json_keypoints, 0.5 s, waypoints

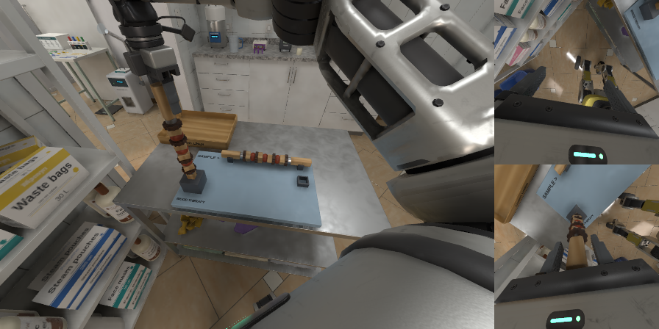R 543 -33 353, 0 0 -100, -93 -37 0, 52. L 299 271 421, 0 0 -100, 0 -100 0, 110. Head -26 47. Camera 112 -35 545, 62 -30 -73, -44 -90 0
{"right": {"points": [543.5, -32.6, 472.8, 576.6, -19.4, 352.7, 509.2, -45.9, 353.0]}, "left": {"points": [298.8, 271.3, 541.3, 298.9, 206.4, 421.2, 298.8, 336.4, 421.4]}, "head": [-0.456, 0.812]}

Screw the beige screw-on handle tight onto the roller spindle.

{"right": {"points": [539.7, -23.4, 473.0, 573.3, -10.0, 353.0, 505.8, -36.5, 353.1]}, "left": {"points": [298.9, 271.2, 541.3, 298.9, 206.3, 421.3, 298.9, 336.3, 421.3]}}
